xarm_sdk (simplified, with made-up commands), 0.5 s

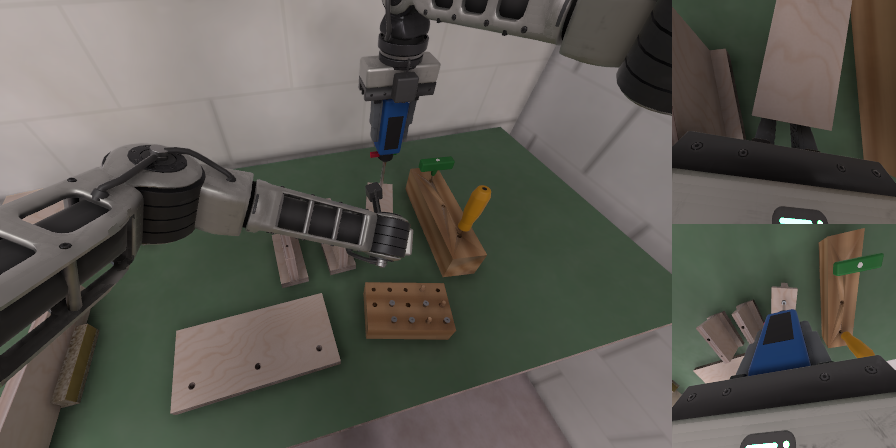R 575 -91 249, 1 -1 -100, 18 -98 1, 42. L 487 -83 37, 57 -6 -82, -10 -99 0, 17. Base. Head 0 50. Camera 114 1 536, 65 0 -76, 1 -100 0
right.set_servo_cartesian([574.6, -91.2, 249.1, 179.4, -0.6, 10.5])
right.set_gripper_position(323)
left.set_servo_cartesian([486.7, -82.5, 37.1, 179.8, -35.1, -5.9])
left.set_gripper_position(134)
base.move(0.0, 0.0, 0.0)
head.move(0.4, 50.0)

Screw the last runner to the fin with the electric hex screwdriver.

right.set_servo_cartesian([575.6, -92.0, 224.2, 179.9, -0.3, 8.6])
right.set_gripper_position(246)
left.set_servo_cartesian([486.7, -83.9, 37.1, 179.8, -35.1, -5.2])
left.set_gripper_position(2)
base.move(-0.1, 0.0, 0.0)
head.move(0.6, 50.0)
